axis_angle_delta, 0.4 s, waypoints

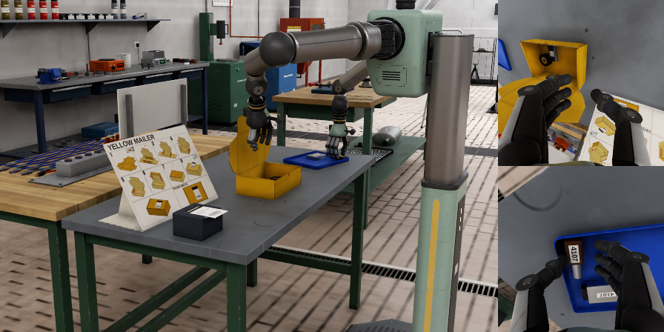R 478 -554 37, -1 0 -100, 32 95 0, 41, tips 0 -30 145, 23 29 147, 0 29 147, -23 29 147. L 490 208 226, 17 -37 -91, 3 93 -37, 30, tips 0 25 145, 23 -22 146, 0 -23 147, -23 -23 147. Base. Camera -503 2035 661, 48 -85 -24, -87 -49 0

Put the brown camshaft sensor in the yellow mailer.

right position: 0.3 0.9 -1.2; rotation: -0.08 -0.88 -0.47 0.2; gripper: 4.1; thumb: 0.0 -0.1 0.0; index: 0.0 -0.1 0.0; middle: 0.0 0.0 0.0; ring: 0.0 -0.1 0.0
left position: -0.1 0.0 0.1; rotation: -0.55 -0.83 0.08 0.1; thumb: 0.0 0.0 0.0; index: 0.0 0.0 0.0; middle: 0.0 0.0 0.0; ring: 0.0 0.0 0.0
base: 0.0 0.0 0.0
